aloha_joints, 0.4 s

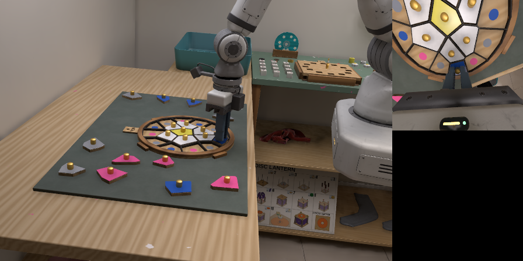R joints -21 30 127 0 23 35, 443 149 38, 0 0 -100, -22 -98 0, 11. Torso joints 511. Camera 269 1085 447, 23 -89 -39, -96 -28 7
[-0.373, 0.528, 2.219, -0.008, 0.396, 0.604, 0.10, 0.511]

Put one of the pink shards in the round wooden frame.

[-0.372, 0.531, 2.222, -0.002, 0.388, 0.593, 0.22, 0.511]
